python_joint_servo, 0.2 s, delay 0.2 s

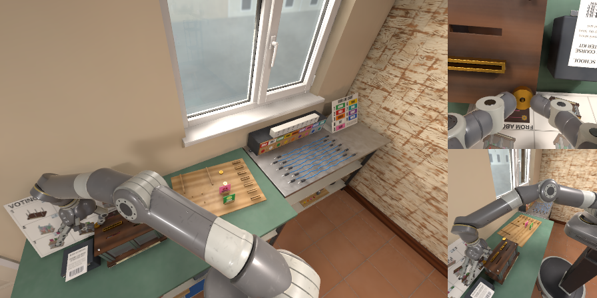R joints -52 70 21 45 -44 80 -65, 430 654 188, 0 1 -100, -34 94 1, 14, tips 0 -19 176, 30 125 157, 0 19 179, -30 122 159. Torso joints 871. Base. Camera 21 144 964, 71 -11 -70, -15 -99 0
arm.servo_j([-0.911, 1.214, 0.373, 0.788, -0.768, 1.400, -1.131])
arm.gripper.move(0.014)
arm.move_thumb(0.000, -0.019, 0.176)
arm.move_index(0.030, 0.125, 0.157)
arm.move_middle(0.000, 0.019, 0.179)
arm.move_ring(-0.030, 0.122, 0.159)
torso.move(0.871)
base.move(0.000, 0.000, 0.000)

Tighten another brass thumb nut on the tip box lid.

arm.servo_j([-0.957, 1.204, 0.253, 0.789, -0.644, 1.380, -0.345])
arm.gripper.move(0.000)
arm.move_thumb(0.000, -0.018, 0.176)
arm.move_middle(0.000, 0.016, 0.179)
arm.move_ring(-0.030, 0.125, 0.156)
